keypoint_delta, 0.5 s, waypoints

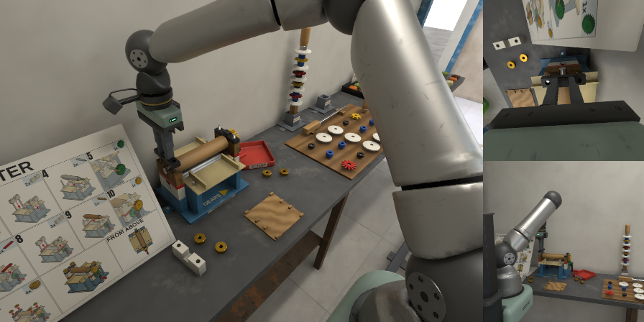R -169 382 517, 0 100 0, -70 0 72, 19. Base. Camera 569, 1 62 78, 100 -2 0

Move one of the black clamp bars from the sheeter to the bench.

R523448414486499514512499487 B500500500
